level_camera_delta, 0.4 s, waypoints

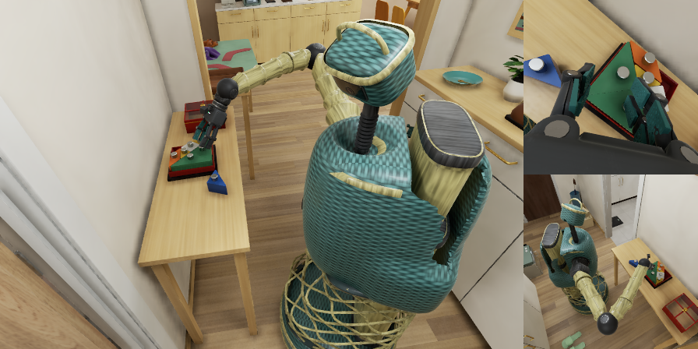R -278 627 968, -52 78 -34, -55 0 84, 56. Base. Camera 775, -3 65 76, 100 5 0

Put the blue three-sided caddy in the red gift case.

R560520368501516499500 B500500500
